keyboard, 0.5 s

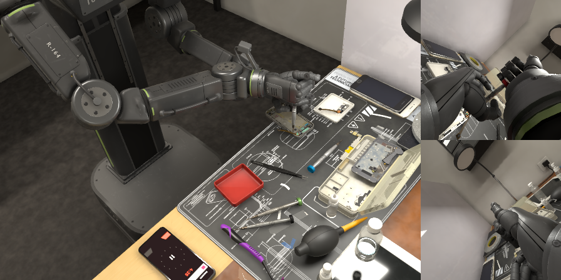R 166 601 687, 94 -1 34, 34 -8 -94, 0, tips 46 84 65, 19 39 48, 4 38 45, -11 35 39, -24 36 53. L 115 677 659, 10 0 -99, -99 1 -10, 13, tips 14 -21 91, 14 -57 92, 5 -36 60, -8 -33 52, -18 -33 47. Base. Camera 763, -8 75 66, 99 11 0

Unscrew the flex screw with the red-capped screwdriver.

L> a2 r1 s1 e8 x1 middle 0 0 1 ring 0 0 2 little 0 0 1
